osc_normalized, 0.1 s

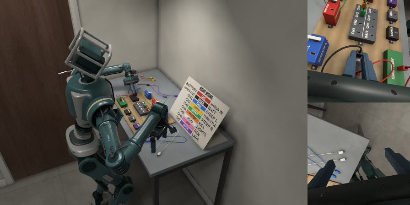R 259 -417 205, -1 1 -100, -81 -58 0, 110. L 400 269 78, 0 -73 -68, -100 -1 0, 13. Base. Camera -169 -1259 1109, 35 74 -57, 90 -43 -1

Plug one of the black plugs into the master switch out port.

[0.000, 0.000, 0.000, 0.000, 0.000, 0.000, -1.00, 0.000, 0.000, 0.000, 0.000, 0.000, 0.000, 1.00, 0.000, 0.000, 0.000]
